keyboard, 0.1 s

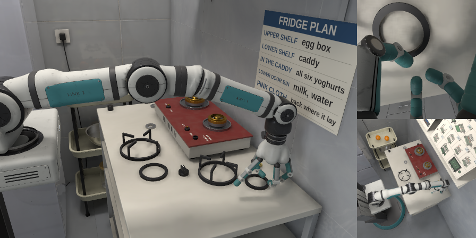R 306 588 795, -1 100 0, 61 0 -80, 26, tips 0 -21 132, 113 -37 129, 12 17 133, -13 17 133, -113 -37 129. Base. Camera 626, 1 42 91, 100 -2 0

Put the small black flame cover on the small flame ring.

> w1 x1
